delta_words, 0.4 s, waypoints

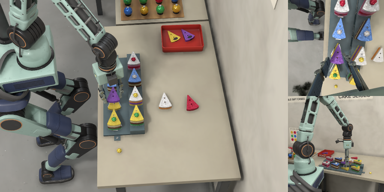R -146 1281 902, 0 100 0, 92 0 40, 47. Base. Camera 1365, -1 82 57, 100 2 0

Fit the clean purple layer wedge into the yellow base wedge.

R left 1 down 8 close 4 B500500500
